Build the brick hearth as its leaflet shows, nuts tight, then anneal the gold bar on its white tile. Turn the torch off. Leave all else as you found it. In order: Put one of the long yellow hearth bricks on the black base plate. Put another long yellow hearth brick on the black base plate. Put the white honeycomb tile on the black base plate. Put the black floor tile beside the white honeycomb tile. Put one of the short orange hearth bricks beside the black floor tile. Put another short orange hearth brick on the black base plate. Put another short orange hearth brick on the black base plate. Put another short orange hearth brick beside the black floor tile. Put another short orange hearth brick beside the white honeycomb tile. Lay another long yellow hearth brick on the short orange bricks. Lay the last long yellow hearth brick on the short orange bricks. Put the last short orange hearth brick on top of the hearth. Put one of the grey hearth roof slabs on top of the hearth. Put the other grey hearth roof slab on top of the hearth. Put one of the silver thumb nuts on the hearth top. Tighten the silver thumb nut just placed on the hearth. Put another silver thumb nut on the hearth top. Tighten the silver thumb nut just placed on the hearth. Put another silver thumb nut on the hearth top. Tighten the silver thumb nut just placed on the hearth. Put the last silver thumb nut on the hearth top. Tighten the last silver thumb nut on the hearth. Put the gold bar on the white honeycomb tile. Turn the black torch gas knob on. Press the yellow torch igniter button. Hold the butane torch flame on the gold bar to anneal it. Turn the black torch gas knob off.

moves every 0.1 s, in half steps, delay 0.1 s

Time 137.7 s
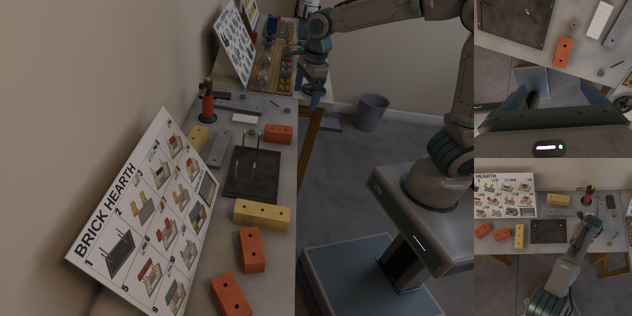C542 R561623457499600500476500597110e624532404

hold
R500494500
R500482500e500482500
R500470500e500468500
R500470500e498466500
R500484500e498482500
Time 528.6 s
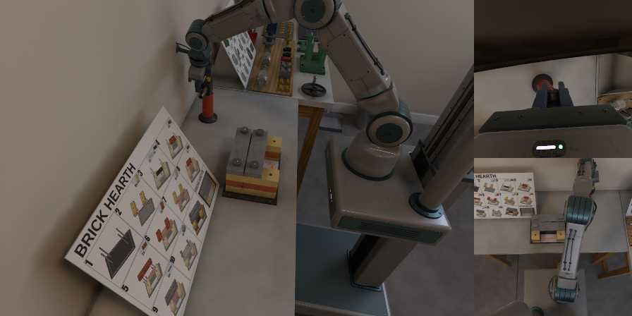C542 R473639494494594535519467593021e551548444

R500496502528500495500
R500496502523500494500
R500496500521500494500
R500496502519500494500
R502498502518500497500
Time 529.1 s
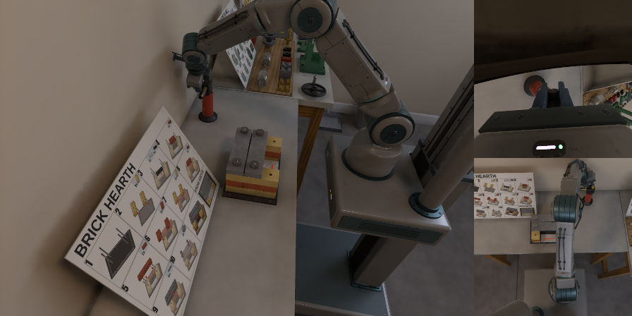C542 R473639495498584554517447583021e547550434

hold
hold
hold
hold
R500500500
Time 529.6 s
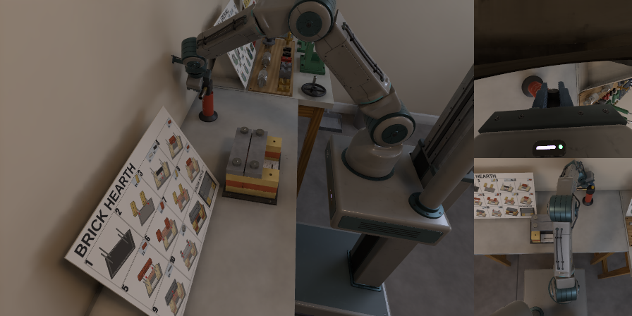C542 R473639495499581559516442580021e546550431

R500500500502500500513
hold
hold
hold
R499492494
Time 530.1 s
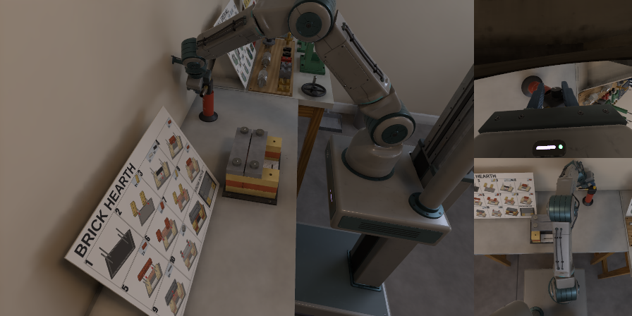C542 R473639495499580560516441579034e546550430

R497478484
R495454472500500500505
R495428462
R506408464500500500517
R530402476
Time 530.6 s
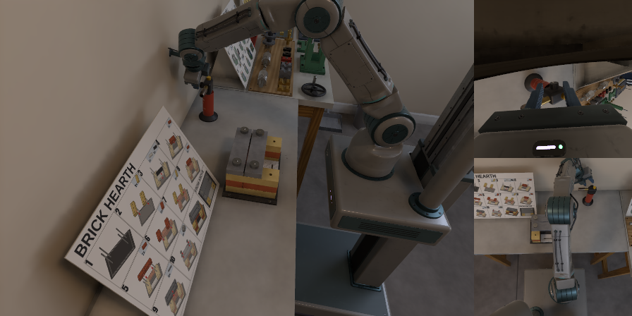C542 R472630490499580560516441579039e549547428

R555410488500502500511
R574424491
R571442489500500498503
R555458490
R530474495
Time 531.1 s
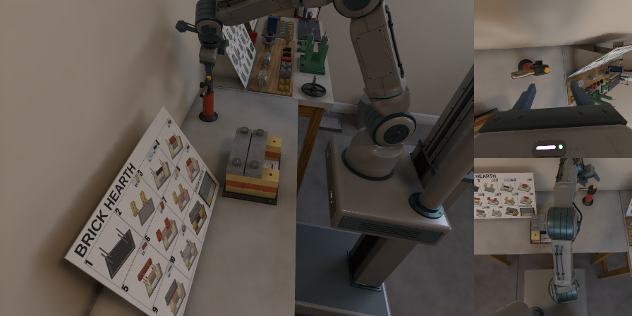C542 R486608486499580560516441579070e566534426

R510488498
R502496502
hold
hold
hold
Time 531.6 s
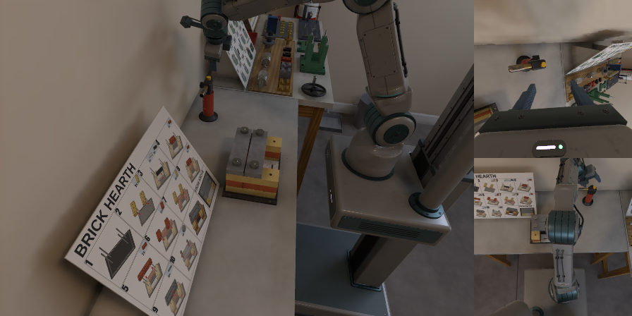C542 R489606485499580560516441579070e570532425

hold
hold
hold
hold
hold
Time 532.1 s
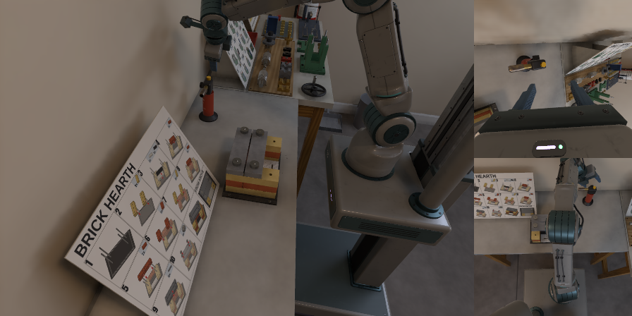C542 R489606485499580560516441579070e570532425

hold
hold
hold
hold
hold
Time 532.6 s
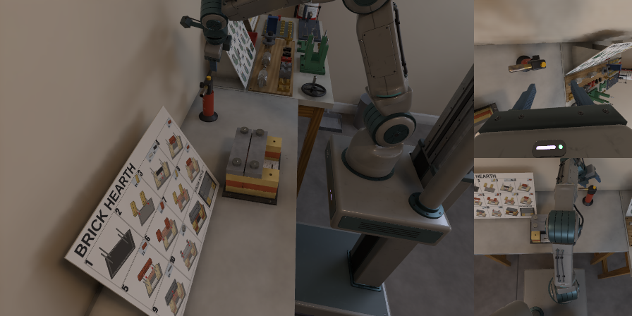C542 R489606485499580560516441579070e570532425

hold
hold
hold
hold
hold
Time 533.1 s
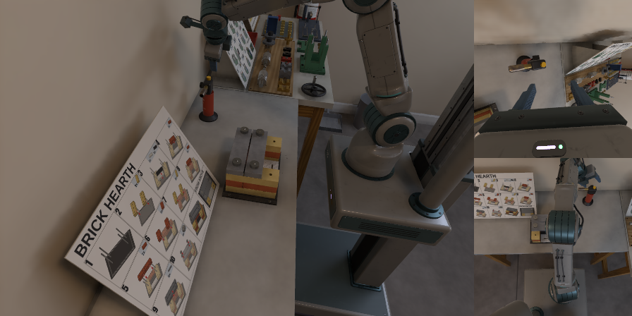C542 R489606485499580560516441579070e570532425

done
